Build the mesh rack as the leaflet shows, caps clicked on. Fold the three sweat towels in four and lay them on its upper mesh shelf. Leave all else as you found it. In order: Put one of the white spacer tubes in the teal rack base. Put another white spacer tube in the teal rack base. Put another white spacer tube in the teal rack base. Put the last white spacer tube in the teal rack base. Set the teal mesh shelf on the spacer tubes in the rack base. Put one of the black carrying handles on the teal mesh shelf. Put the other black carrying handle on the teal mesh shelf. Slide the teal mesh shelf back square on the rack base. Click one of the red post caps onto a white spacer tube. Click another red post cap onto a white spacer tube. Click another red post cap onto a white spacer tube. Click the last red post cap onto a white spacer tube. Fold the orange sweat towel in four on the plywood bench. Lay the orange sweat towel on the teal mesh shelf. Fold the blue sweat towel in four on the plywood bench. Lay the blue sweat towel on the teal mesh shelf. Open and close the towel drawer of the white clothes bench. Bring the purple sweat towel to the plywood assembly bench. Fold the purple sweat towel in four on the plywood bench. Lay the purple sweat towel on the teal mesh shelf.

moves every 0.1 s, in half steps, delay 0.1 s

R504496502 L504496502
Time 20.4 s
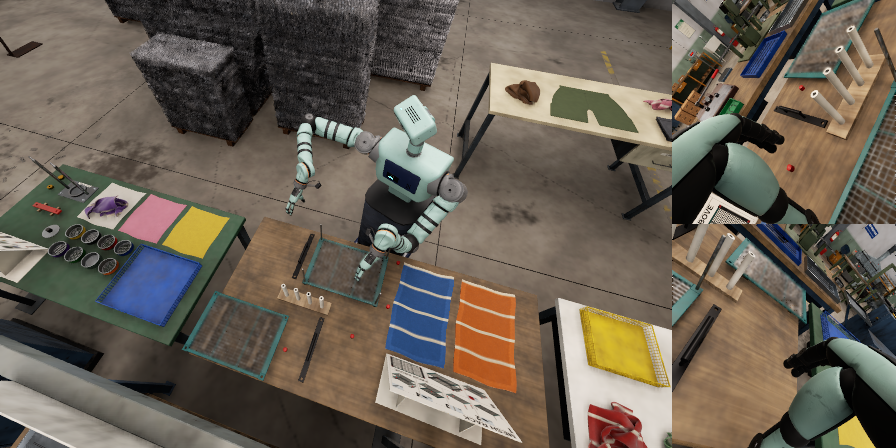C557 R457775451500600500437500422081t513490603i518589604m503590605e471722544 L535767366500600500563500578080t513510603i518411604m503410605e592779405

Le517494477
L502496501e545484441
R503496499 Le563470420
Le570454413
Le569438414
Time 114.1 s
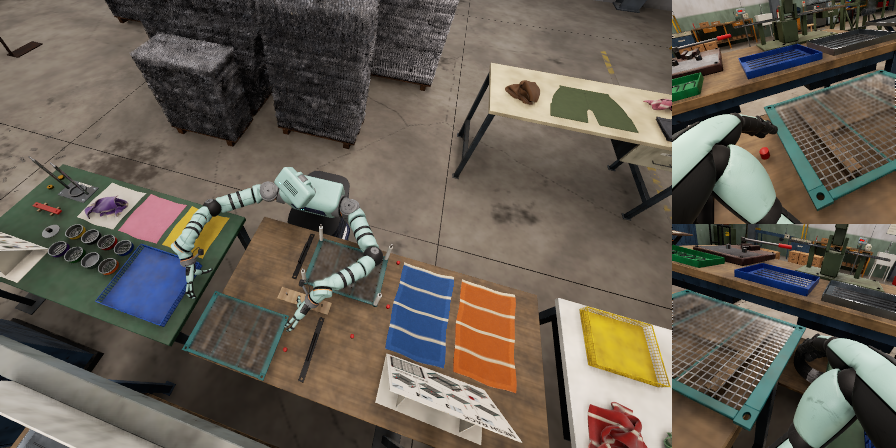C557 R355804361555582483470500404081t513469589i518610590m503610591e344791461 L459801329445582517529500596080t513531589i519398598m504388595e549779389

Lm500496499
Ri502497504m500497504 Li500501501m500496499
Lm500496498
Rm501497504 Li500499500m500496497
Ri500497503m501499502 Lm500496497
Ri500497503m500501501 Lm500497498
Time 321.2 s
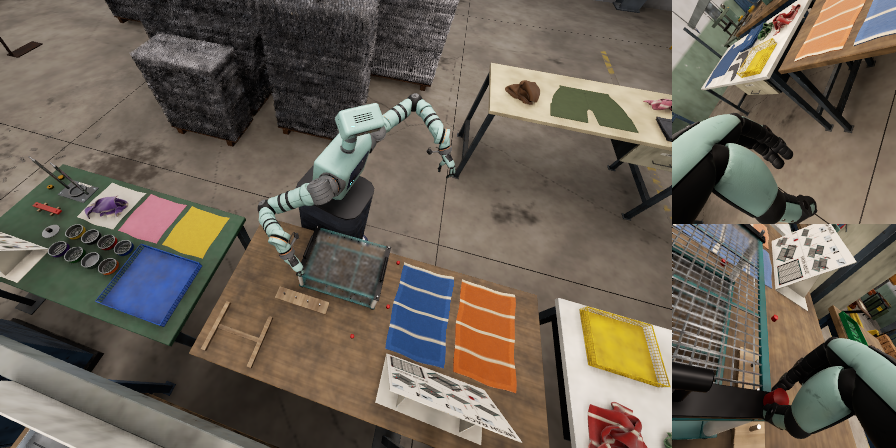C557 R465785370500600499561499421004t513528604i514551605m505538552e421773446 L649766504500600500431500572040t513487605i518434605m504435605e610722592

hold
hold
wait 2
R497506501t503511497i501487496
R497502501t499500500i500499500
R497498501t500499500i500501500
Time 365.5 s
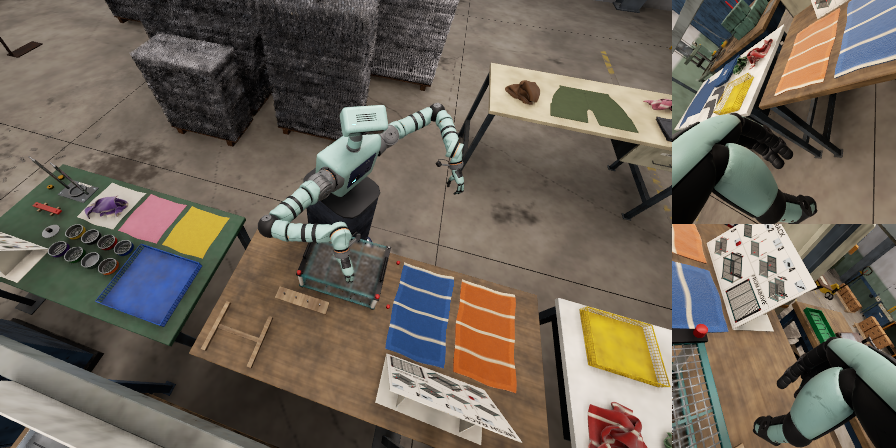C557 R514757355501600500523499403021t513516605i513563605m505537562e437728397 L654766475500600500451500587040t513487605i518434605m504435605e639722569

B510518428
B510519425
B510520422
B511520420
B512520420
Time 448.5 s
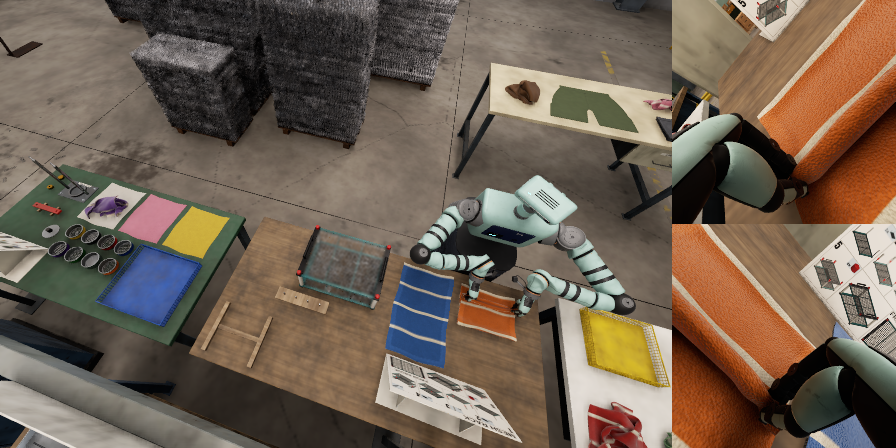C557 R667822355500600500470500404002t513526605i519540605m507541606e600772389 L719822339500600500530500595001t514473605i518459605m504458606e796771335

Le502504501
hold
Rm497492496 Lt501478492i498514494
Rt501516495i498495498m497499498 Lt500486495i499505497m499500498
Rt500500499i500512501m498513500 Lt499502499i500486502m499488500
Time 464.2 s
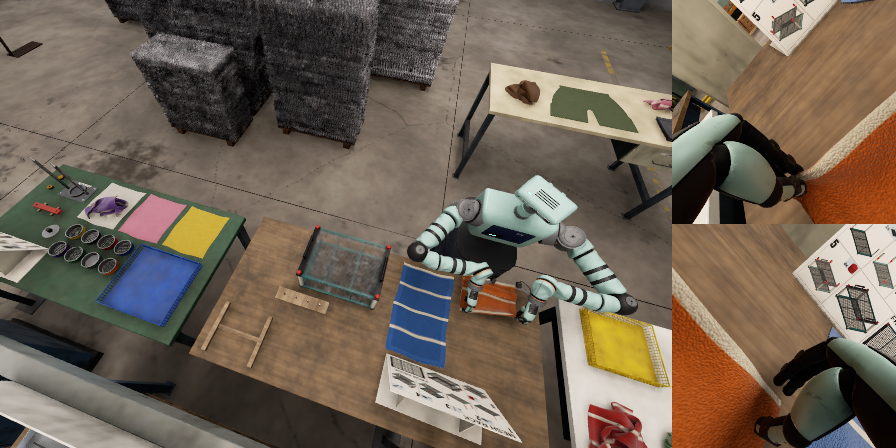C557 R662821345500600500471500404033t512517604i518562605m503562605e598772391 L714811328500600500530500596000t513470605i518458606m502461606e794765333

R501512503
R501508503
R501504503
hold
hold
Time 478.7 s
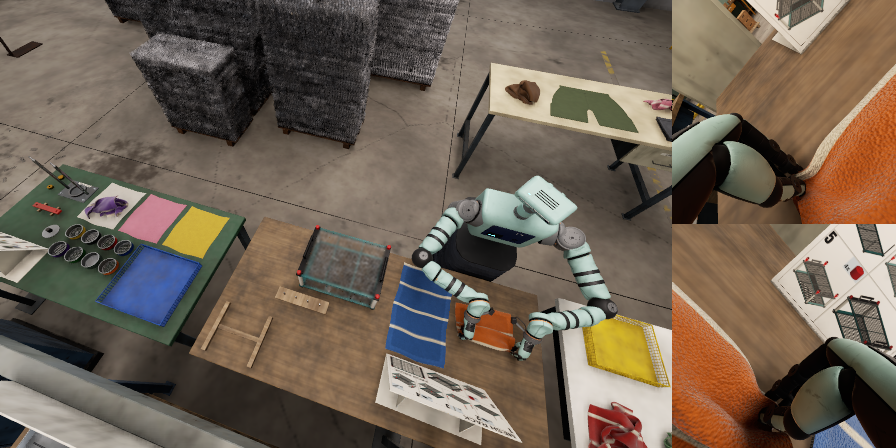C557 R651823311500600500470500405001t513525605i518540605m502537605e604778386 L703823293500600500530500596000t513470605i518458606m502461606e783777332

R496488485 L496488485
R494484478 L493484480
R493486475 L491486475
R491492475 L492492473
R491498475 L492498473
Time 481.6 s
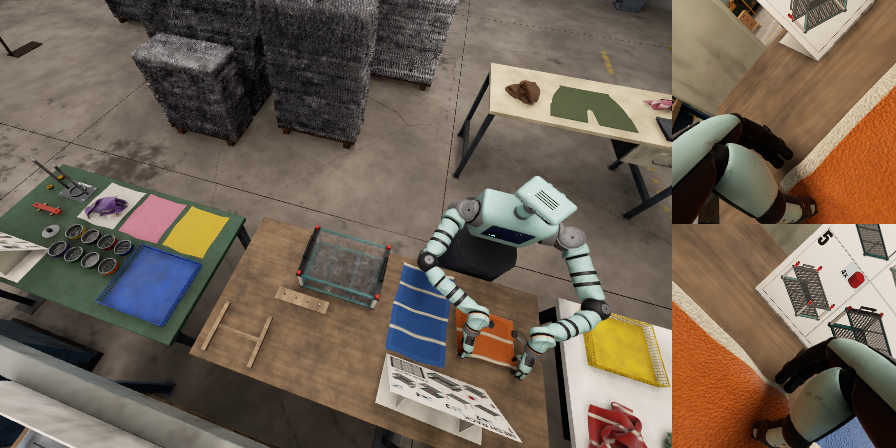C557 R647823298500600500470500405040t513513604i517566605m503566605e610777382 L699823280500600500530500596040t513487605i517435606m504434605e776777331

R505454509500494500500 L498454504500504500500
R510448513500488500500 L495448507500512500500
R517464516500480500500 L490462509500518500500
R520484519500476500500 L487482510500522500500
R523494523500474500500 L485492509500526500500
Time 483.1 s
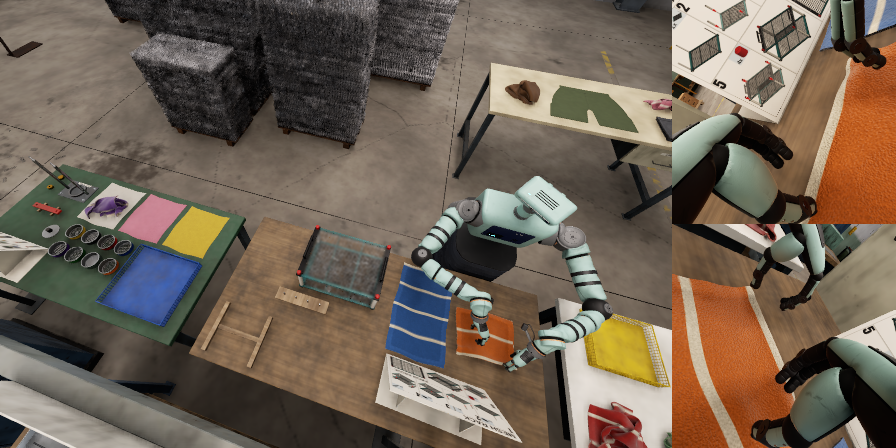C557 R661812311500600500529500404040t513513604i517566605m503566605e603775387 L689812285500600500577500564040t513487605i517435606m504434605e774774330

R523498523500474500500 L485494509500524500500
R521496522500474500500 L484496511500524500500
R521496522500474500500 L485496509500526500500
R524496521500474500500 L487496510500526500500
R524496521501474498500 L486496512499524502500
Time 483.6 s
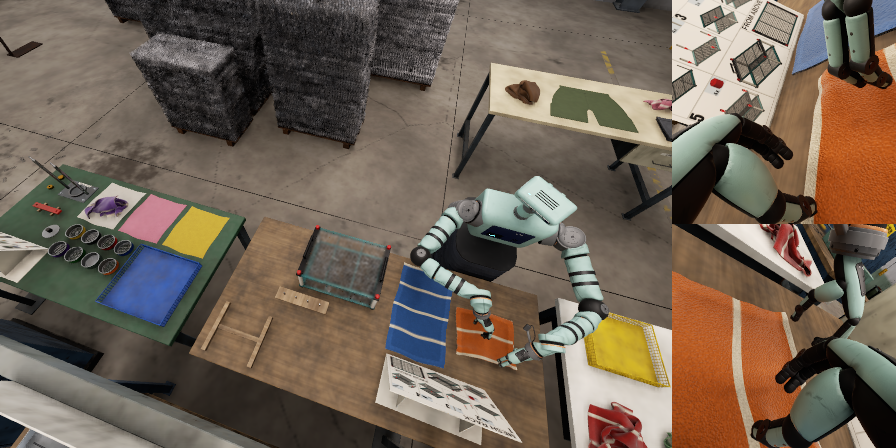C557 R667812317500600499552499415040t513513604i517566605m503566605e602776388 L685812287501600500590499543040t513487605i517435606m504434605e771775330

R523496523501474498500 L487496510499524502500
R523496523500474500500 L485496509500526500500
R523496523502474501500 L484496511500526500500
R523496523502474501500 L486496512500524500500
R521498522500474500500 L487496510500524500500
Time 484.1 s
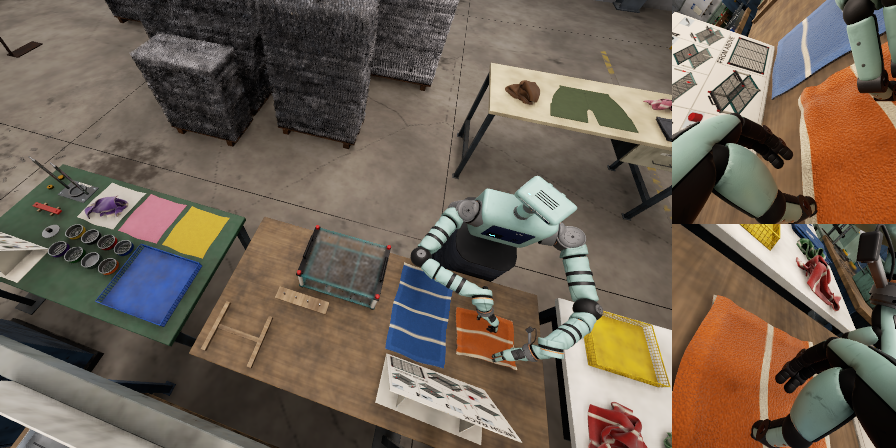C557 R674812323500600500572500430040t513513604i517566605m503566605e603777387 L680812289500600500598500520040t513487605i517435606m504434605e765776330

R521496522500474500500 L487496510500524500500
R524496521500474500500 L487496510500526500500
R524496521500474500500 L485496509500526500500
R523498523500474500500 L485498509500524500500
R521500522500476500500 L486500512500524500500
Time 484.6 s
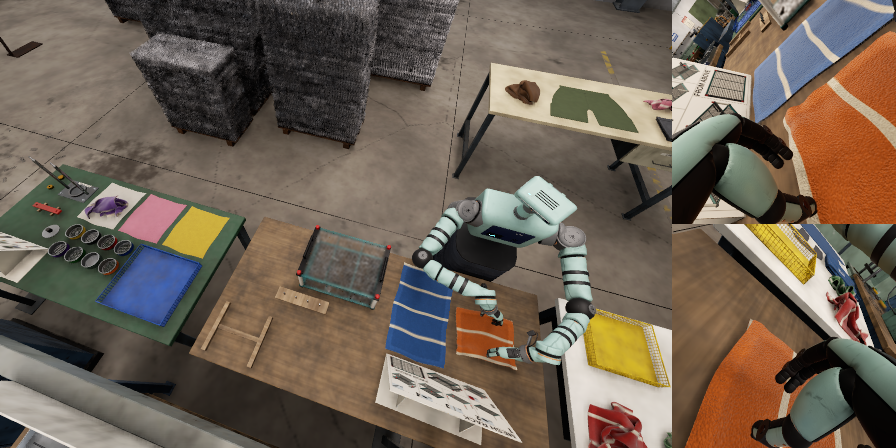C557 R680811328500600500587500451040t513513604i517566605m503566605e605778386 L676812291500600500600500495040t513487605i517435606m504434605e758776330

R518512519500480500500 L489512510500520500500
R514524513500484500500 L492524508500514500500
R508524508 L498524506
R503518503500498500500 L501516503498502499500
R503508503500498500500 L501506503
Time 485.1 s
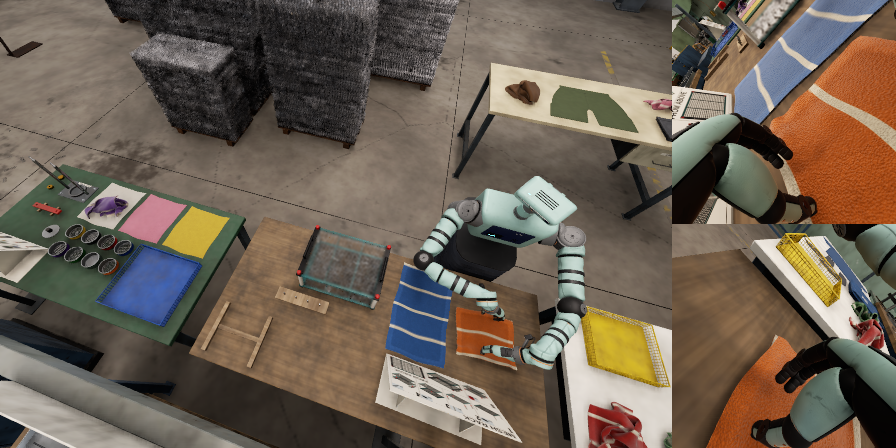C557 R684816332500600500594500466040t513513604i517566605m503566605e607781385 L673817293500600501598500480040t513487605i517435606m504434605e751778332

hold
hold
hold
R501502503 L504500502
R501506503500498500500 L504504502500502500500
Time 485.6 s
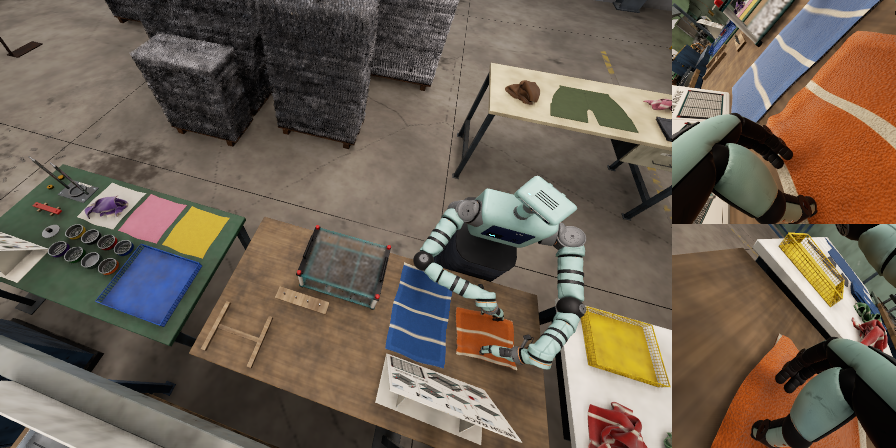C557 R684818332500600500594500467040t513513604i517566605m503566605e607782385 L673818293500600500598500479040t513487605i517435606m504434605e751778332

R500508504500496500500 L504508500
R502512505500496500500 L504510500500502500500
R502514505500496500500 L504514500500502500500
R501516507500494500500 L504514500500504500500
R501514507500494500500 L504512500
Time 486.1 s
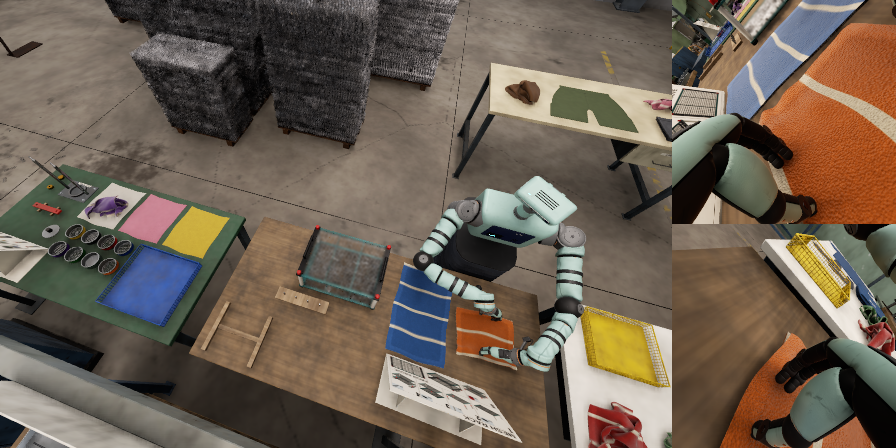C557 R684822333500600500596500470040t513513604i517566605m503566605e608785386 L674822292500600500597500477040t513487605i517435606m504434605e750780333

R500510504 L504508502
R501506503500498500500 L504504502
R501502503 L502502501
R501500503
L501498503500502500500
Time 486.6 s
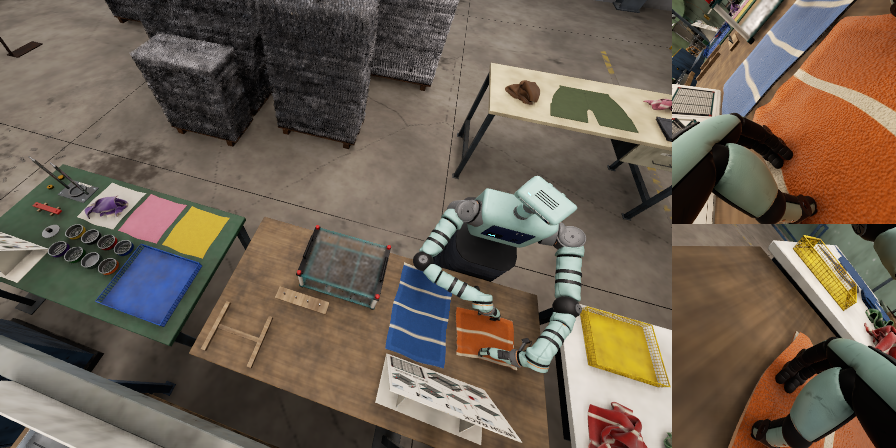C557 R684824334500600500596500473040t513513604i517566605m503566605e608786387 L674824291500600500597500476040t513487605i517434606m504434605e749780333

Lm500500501
hold
Ri501500500
R501500503 L503500503i501500500
L503502503
hold
R501502503 L501502503i500500499
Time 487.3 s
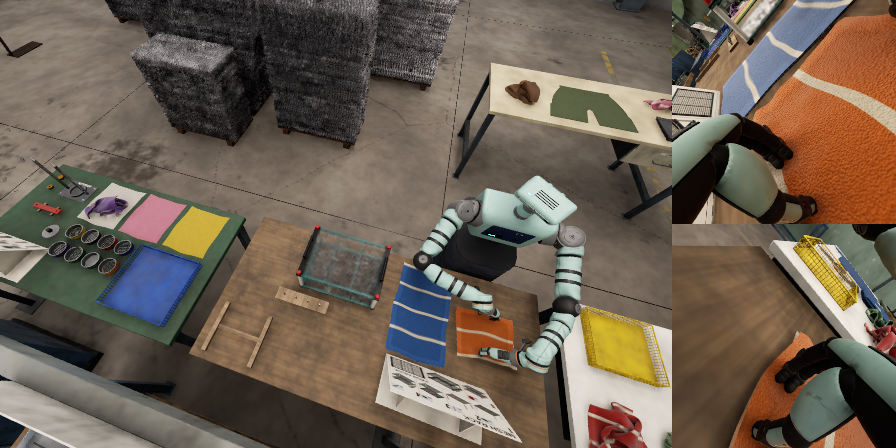C557 R684824334500600500596500473040t512513604i518565605m503566605e608787387 L674824291500600500597500475040t513487605i518434606m504434605e749781333

Rm501500499 L501504503500500500500
Ri500500501
Lt499499499
R500502500
Ri499501500m500501501
Li500500501
hold
L503504503
Rm499501501 Lt499500500m500499500
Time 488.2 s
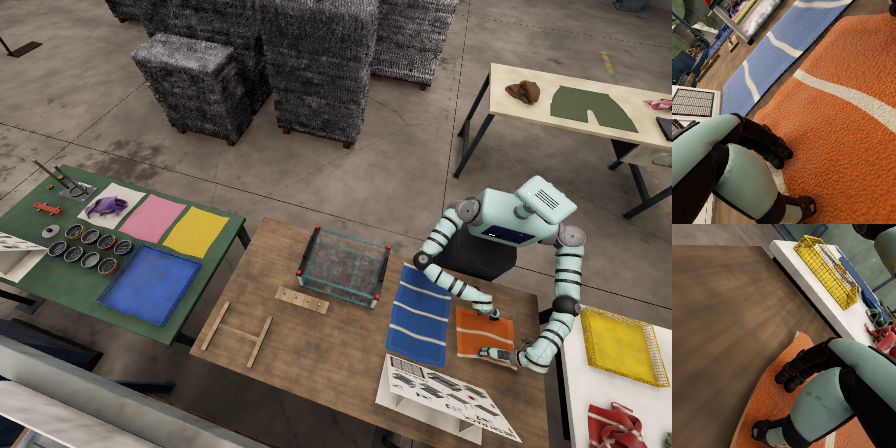C557 R684825334500600500596500473040t512513604i517565606m504566605e608787387 L674825291500600500597500476040t513487604i518435605m504435605e749781333

Ri500501499 Lt499500501m500498500
hold
Rt501500500 Lt500500501
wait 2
Rt501505500i500496500m500495500 Lt500495500i500505500m500504501
Rt500505500
Ri500496501m500495500 Lt500495500i500505500m500505501
Rt500505500i500496501m500495500 L502504501t500495500i500506500m500505500
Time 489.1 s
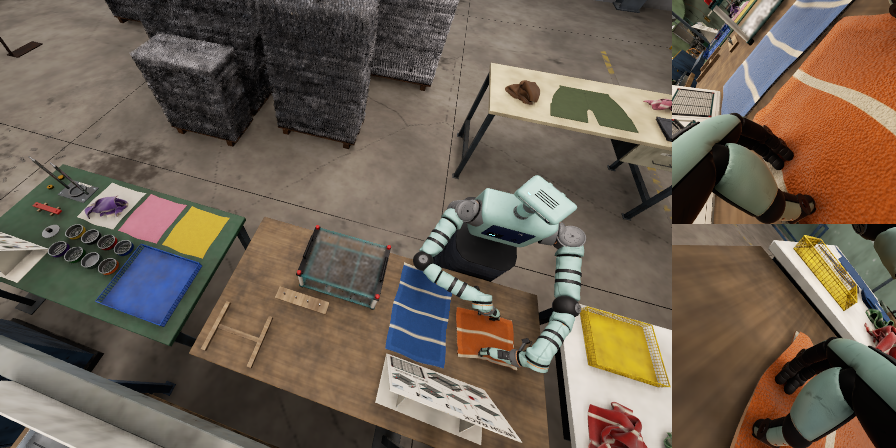C557 R684824334500600500596500473036t513515604i517563605m503563605e608787387 L674825291500600500597500476036t512485605i518437606m503436605e749781333

Ri500496500m500495500 Lt500495500i500506500m500506500
Rt500505500i500494500m500495500 Lt500494500i500506500m500506500
Rt500505500i500494500m500495500 Lt500494500i500506500m500506500
Rt500505500i500495500m500495500 Lt500493500i500507500m500506500
Rt500506500i500494500m500495500 Lt500493499i500507499m500506499
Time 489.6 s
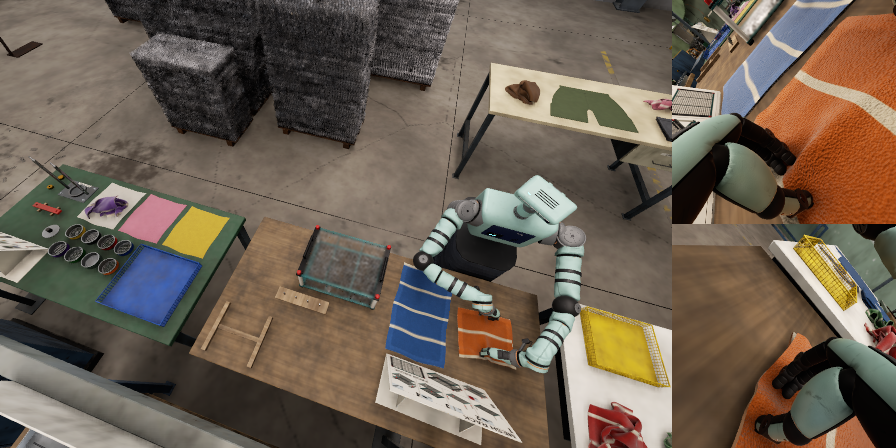C557 R684824334500600500596500473027t512518605i517558606m503558605e608787387 L674824291500600500597500475025t512481605i518443606m503443606e749781333

Rt500506500i500493500m501495500 Lt500492499i500508499m500506499
Rt500507500i500493500m501495500 Lt500492499i500507499m500505500
Rt500508499i500493499m500495500 Lt500498499m500504500
R499502502t500508499i500492499m500495500 Li500506499m500505500
Rt501503499i500492499m500495500 Li500501500m500505500
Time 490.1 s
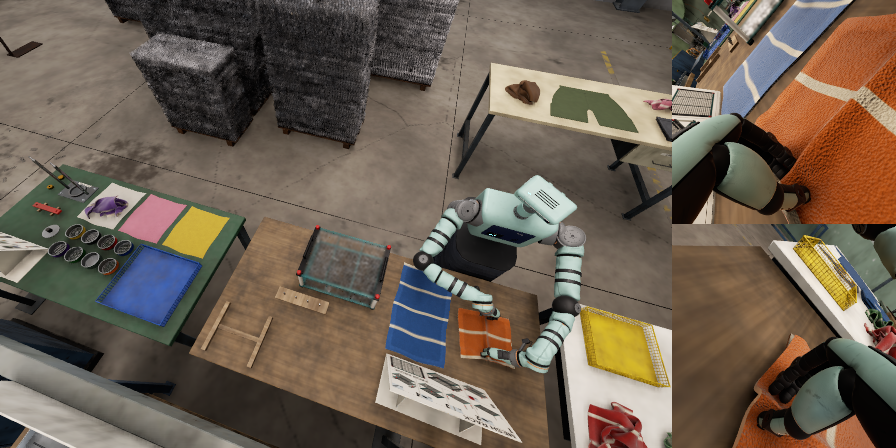C557 R684824334500600500596500473016t512522605i518550606m504552605e608787387 L674824291500600500597500475014t512477605i518450606m503450605e748781333

R502502501m500494500 L504504502m500505500
R502502501i500492498m500494499 Li500501500m500501500
Ri500492498m500494499 L504504502t501489498i499506498m500502499
Rm500494499 Lt502482495i499511496m500505497
Ri499497499 Lt502477492i499514494m500507496
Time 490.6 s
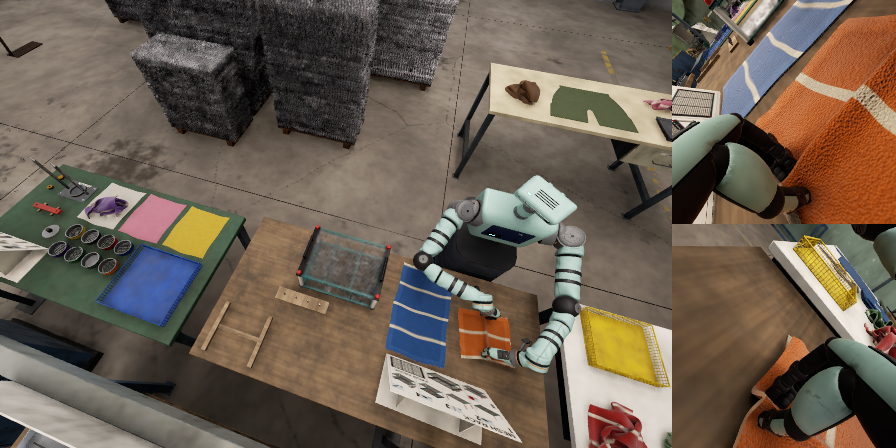C557 R685824334500600500596500473010t512522605i518544606m503546606e608787387 L674824291500600500597500475013t513478605i518452606m503452605e749781333

Rt501507499i499496499m500498499
Rt502516497i499492497m501496498 Lm501506498
Rt503523493i498487494m501493496 Lt501481493
Rt503525491i498485493m501492496 L502504501
Rt503525491i497485493m500491496 Li499512495m500506498
L503504503t501480493
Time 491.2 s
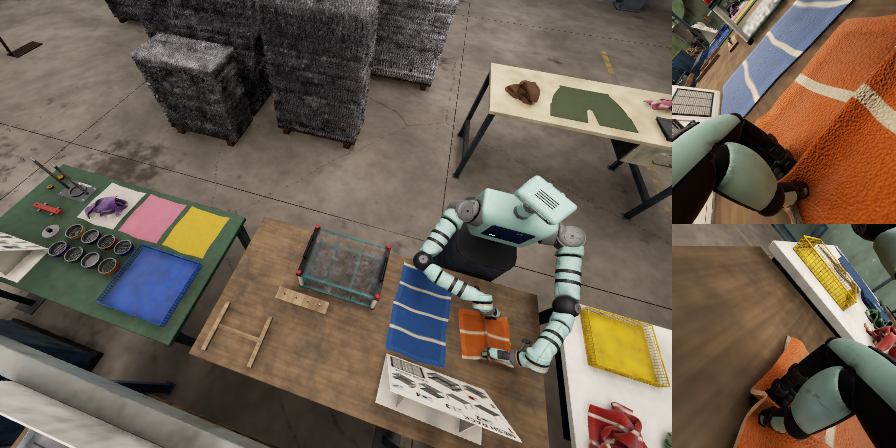C557 R684824334500600500596500473006t512524605i519540605m504545606e608787387 L674825291500600500597500475007t514474604i518455604m504454604e748781333

hold
Rm501490496 Lm501507498
Li499513495
hold
Rt503525491 Lt501480493m500506497
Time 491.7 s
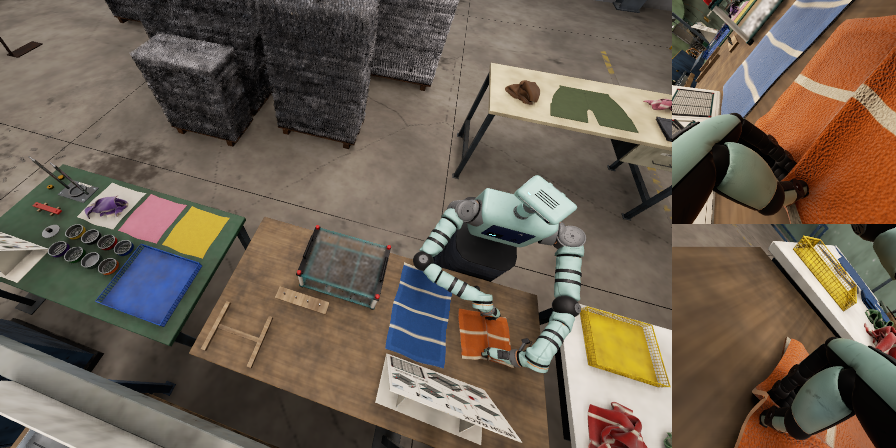C557 R685824334500600500596500473005t512524605i518540605m502544606e608787387 L674825291500600500597500475005t514473604i517456605m504455605e749781333

Li500513495m500506497
Ri498485492
Lt501479492
Li500513494m500506497
Ri498485493
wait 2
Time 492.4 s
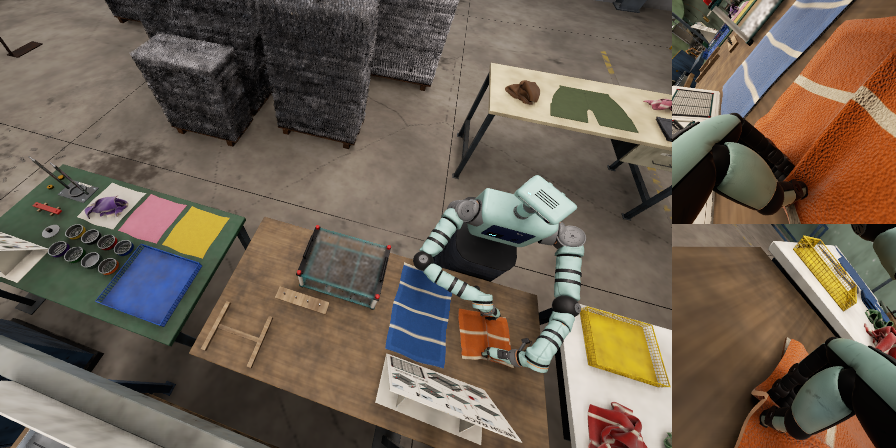C557 R685824334500600500596500473005t511524605i518540605m501544606e608787387 L674824292500600500597500475004t513473604i514456605m504456604e749781333

hold
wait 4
R500494500 L502494501
R499482502 L502484501
R501466503 L502468501
R503452503 L502452505
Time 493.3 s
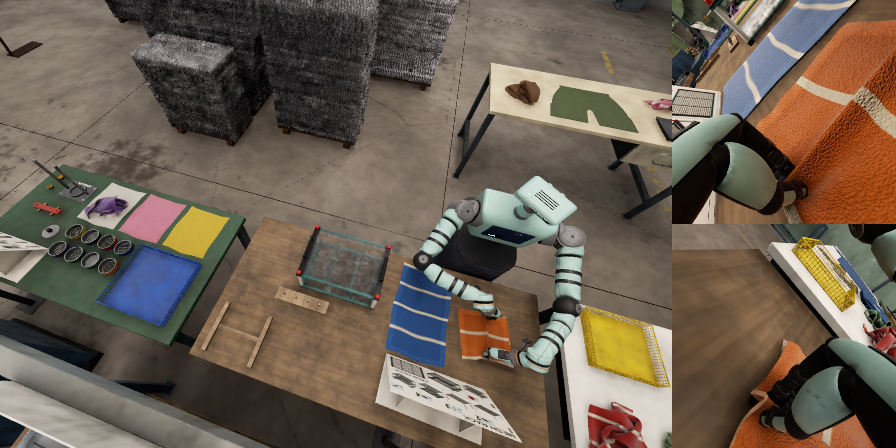C557 R684822334500600500596500473005t511524605i517540605m501543606e608786386 L674823291500600500597500475004t513473604i514456605m504456604e749780333

R502446505 L503444508
R503444508 L503442508500502500500
R503446508499502502500 L503444508
R503448508 L502446510500502500500
R506448516 L504448517
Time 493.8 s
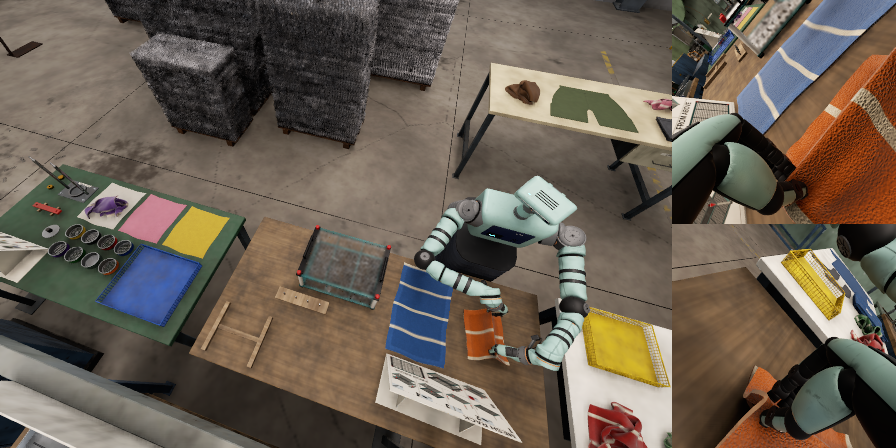C557 R685807335499600499596500472005t511524605i517540605m501543606e606777384 L675808292500600500597500474004t513473604i514456605m504456604e751774331

R509450524 L507450525500502500500
R511454531 L508452532
R513460536 L510456537500502500500
R516464539503502499500 L511462540
R515466541 L512464542502502501500
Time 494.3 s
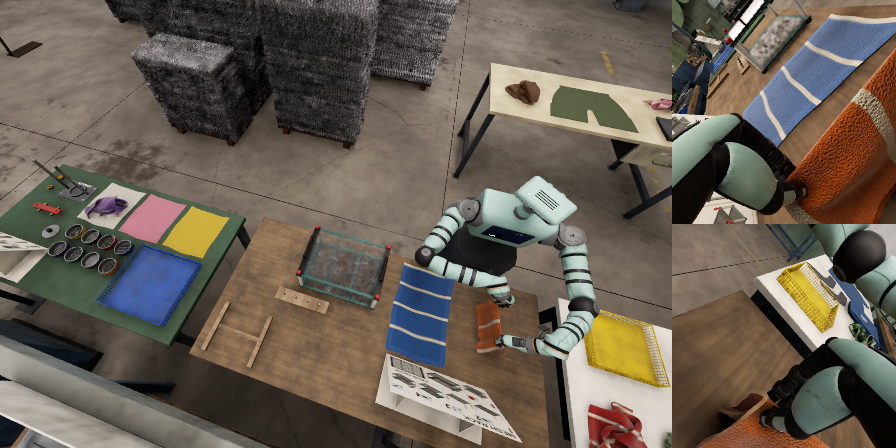C557 R687795342500600500596500472005t511524605i517540605m501543606e605768384 L677795300500600499596499473004t513473604i514456605m504456604e757770329

R515466541500502500500 L511466544
R516466539 L511468544500502500500
R513470536 L510470537
R512476529 L507476529502502501500
R508482521 L506482522
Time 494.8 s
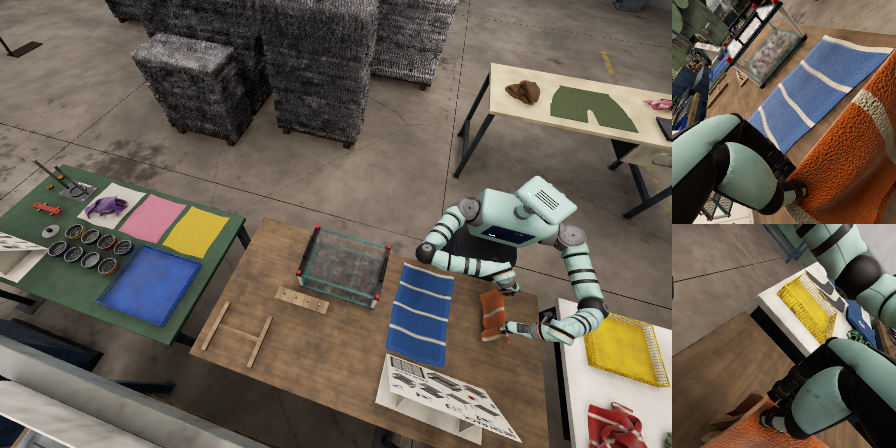C557 R691787352500600500596500470005t511524605i517540605m501543606e603760384 L679787311500600499596500472004t513473604i514456605m504456604e764767328

R503488512 L505488513
L501494507
R501496503
hold
L501496503
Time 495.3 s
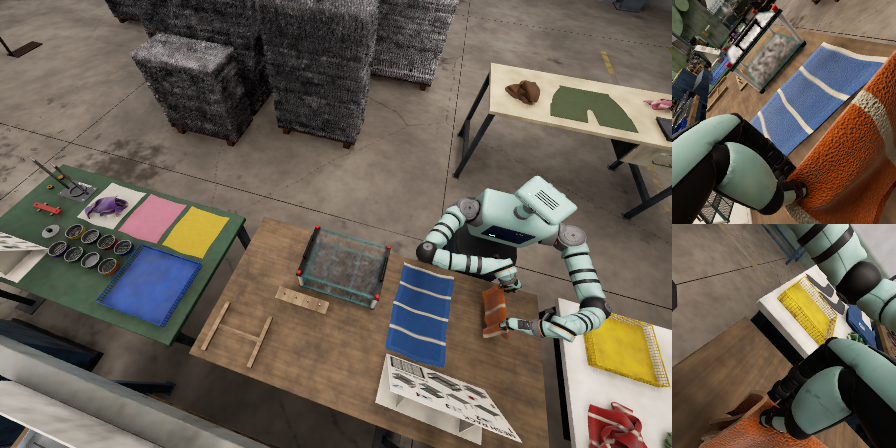C557 R692785354500600500596500470005t511524605i517540605m501543606e603758384 L680785313500600500596500471004t513473604i514456605m504456604e765766328

hold
hold
R501498503
hold
L501498503
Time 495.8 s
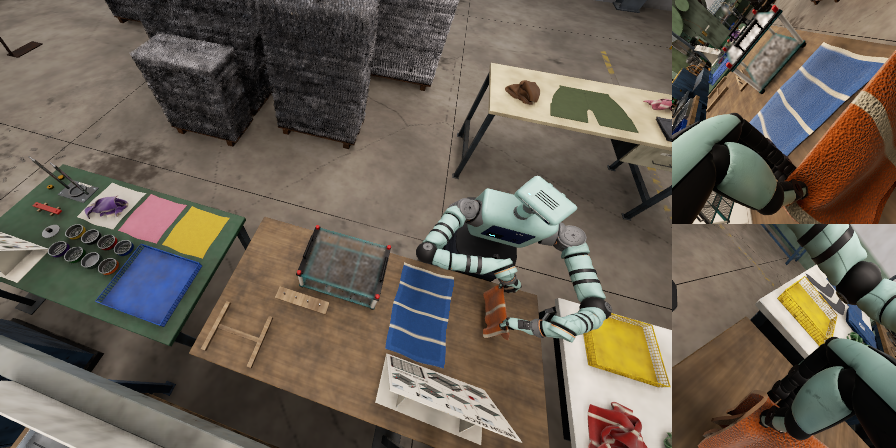C557 R692785354500600500596500470005t511524605i517540605m501543606e603758384 L680785313500600500596500471004t513473604i514456605m504456604e765766328

hold
hold
hold
hold
hold
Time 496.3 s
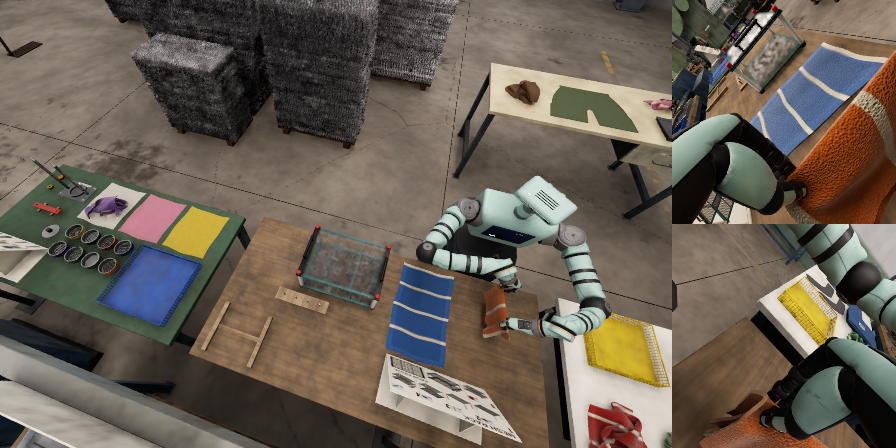C557 R692785354500600500596500470005t511524605i517540605m501543606e603758384 L680785313500600500596500471004t513473604i514456605m504456604e765766328

hold
hold
hold
hold
hold
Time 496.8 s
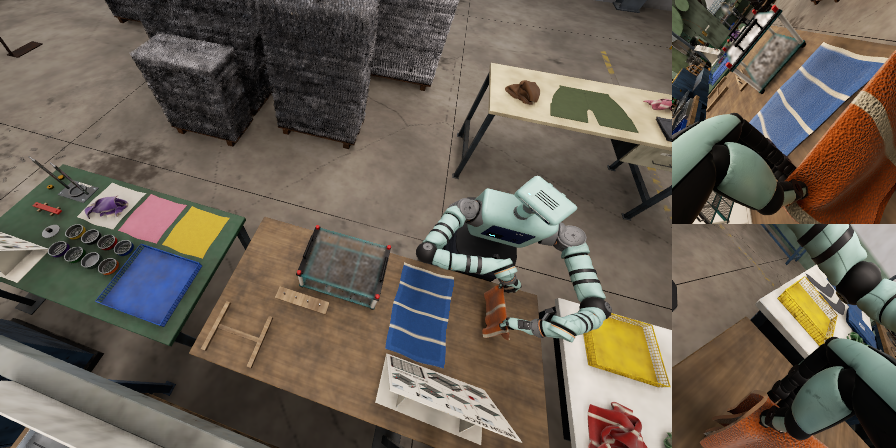C557 R692785354500600500596500470005t511524605i517540605m501543606e603758384 L680785313500600500596500471004t513473604i514456605m504456604e765766328

hold
hold
hold
hold
hold
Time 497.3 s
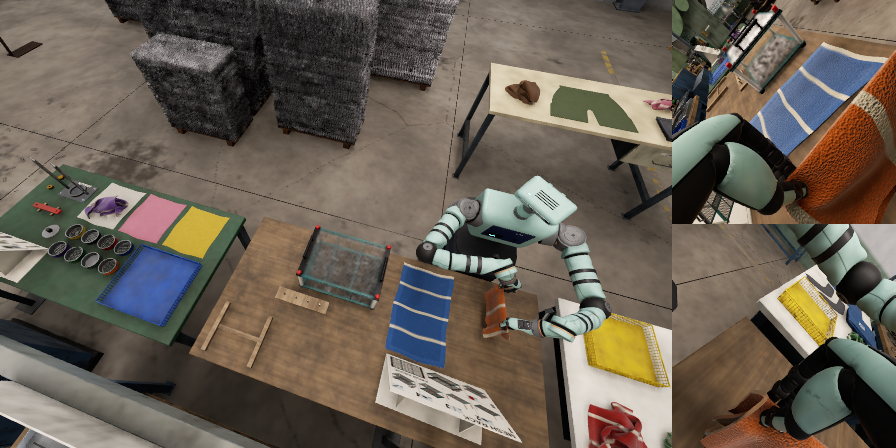C557 R692785354500600500596500470005t511524605i517540605m501543606e603758384 L680785313500600500596500471004t513473604i514456605m504456604e765766328

R501496503 L501496503
R501488503e501494503 L501488503e498486504
R502476505e501474509 L501474503498500499500e497470507
R502466505e503458514 L502462505e494460513
R502458505497500501500e504450517 L501454507e493456517
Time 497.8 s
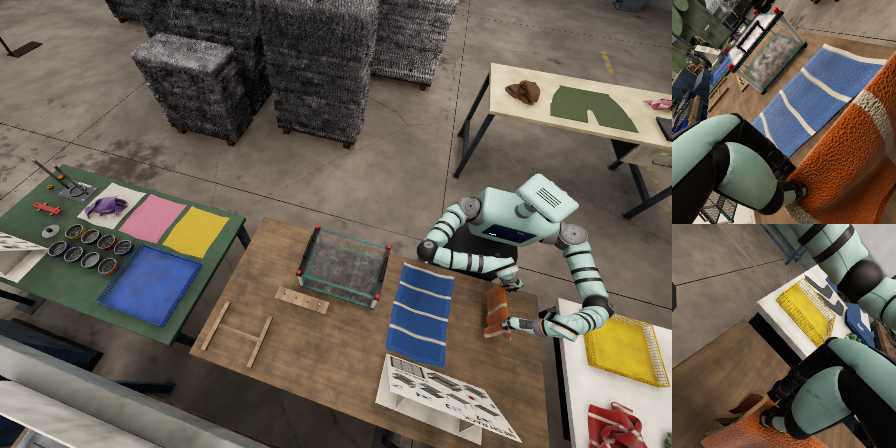C557 R692782354500600500596500470005t511524605i517540605m501543606e603755385 L680782313500600500596500471004t513473604i514456605m504456604e765763329

R502448505e505444518 L502446505499500502500e490450518
R501444503e505444518 L502446501e490448518
R500452500e506450516 L502452501e488450517
R500456500e507454514 L501456503e488454517
R501456503e507456514 L499456502498500499500e488454517
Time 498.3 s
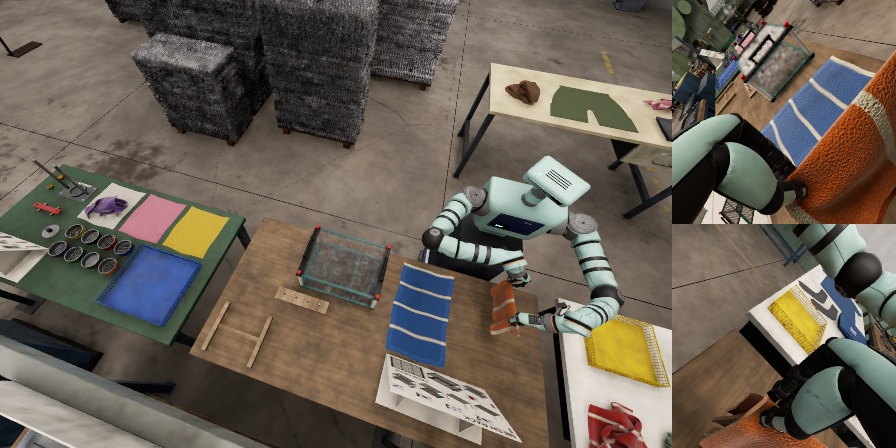C557 R692768355499600499596500471005t511524605i517540605m501543606e605739390 L680768313500600499596500471004t513473604i514456605m504456604e764748334

R501458503e505458513 L499458502e488456517
R499458502e506458511 L501458503e489458515
R500458500e506458511 L502458501e490458513
R502462501e507462509 L502462501e490462513
R501462503e507464509 L502464501e490462513
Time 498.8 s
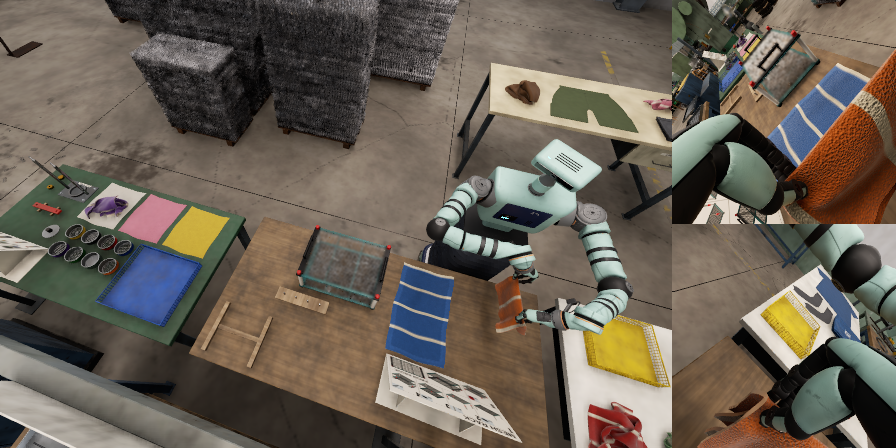C557 R692757355499600499596500471005t511524605i517540605m501543606e606726393 L680756313500600499596500471004t513473604i514456605m504456604e762735338

R501460503e507462509 L502460501e487460514
R501456503e507458509 L501456503500500500500e486456513
R501456503e508458508 L501456503e486456513
R500458500e506460507 L501460503e486460513
R500464500e506462507 L500466500500500500500e486462513
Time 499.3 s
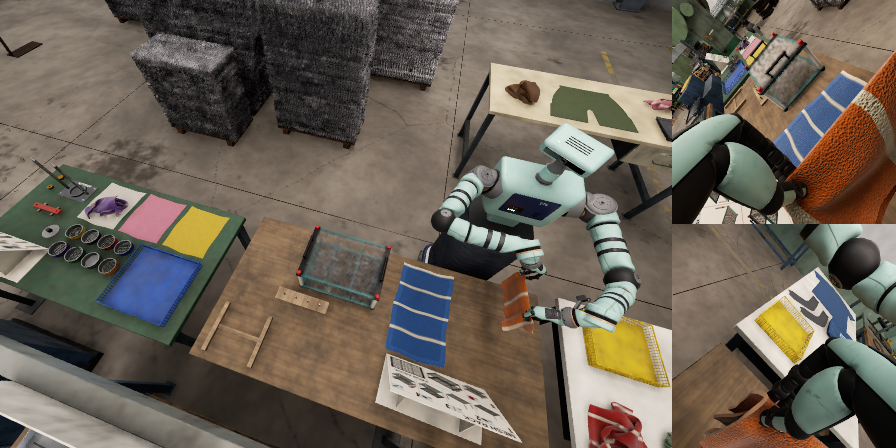C557 R692746355499600499596500471005t511524605i517540605m501543606e608714396 L680746313500600499596500471004t513473604i514456605m504456604e760724341

R502474501502500501500e504472506 L500474500e489470510
R500486500e504486502 L501486503e491486505
L502496501e493498501
Le494502499
L501494503500500500500
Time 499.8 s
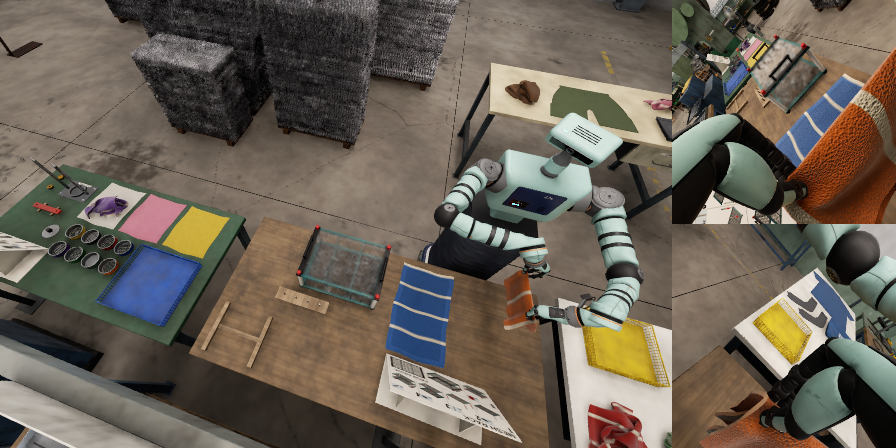C557 R692742354499600500596501470005t511524605i517540605m501543606e609708398 L680742313500600500596500471004t513473604i514456605m504456604e758718344

hold
hold
hold
hold
hold
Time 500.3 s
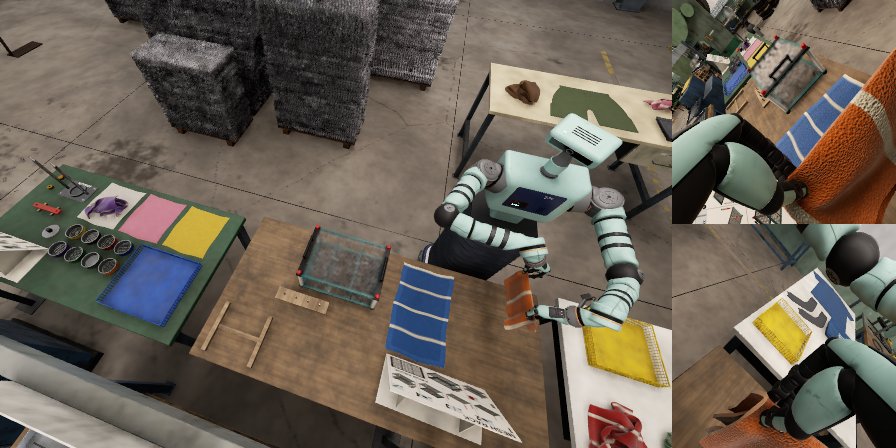C557 R692742354499600500596501470005t511524605i517540605m501543606e609708397 L680742313500600500596500470004t513473604i514456605m504456604e758718344

hold
hold
hold
hold
hold
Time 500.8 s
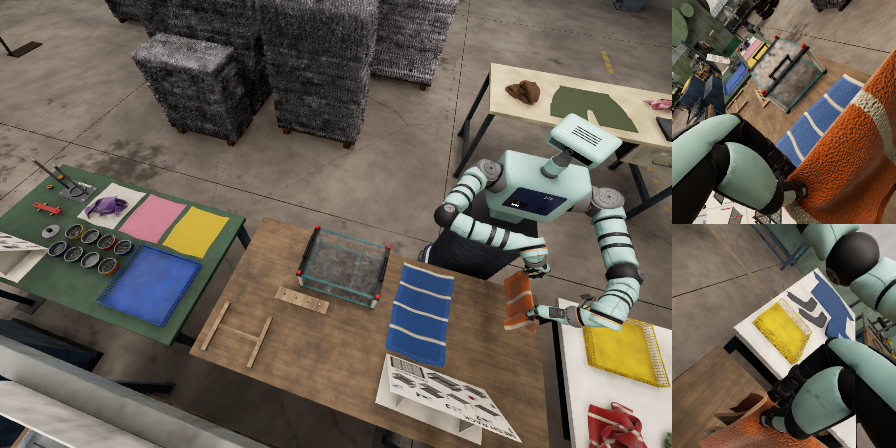C557 R692742354499600500596501470005t511524605i517540605m501543606e609708397 L680742313500600500596500470004t513473604i514456605m504456604e758718344

hold
hold
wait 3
B500498500
B500493500
B500486500
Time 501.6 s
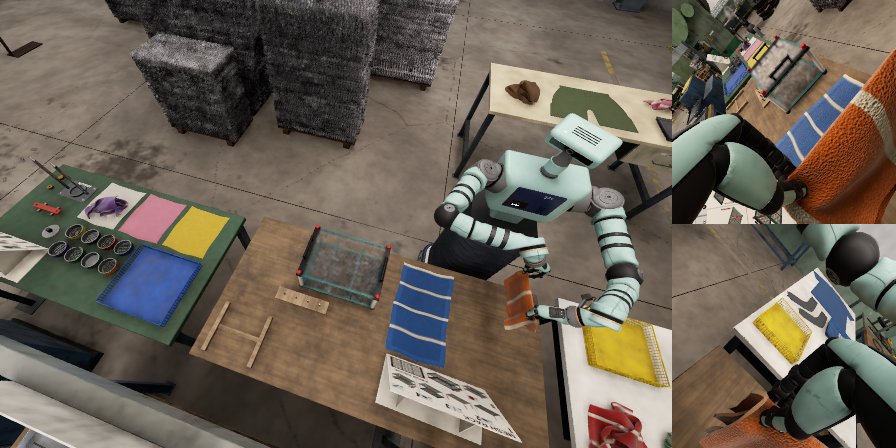C557 R692742354499600500596501470005t511524605i517540605m501543606e608708398 L680742313500600500596500470004t513473604i514456605m504456604e758718344

L494496504 B500479500
R491496507499500497500 B500473501
B501467501
L496496505500500500500 B501461500
B500455500
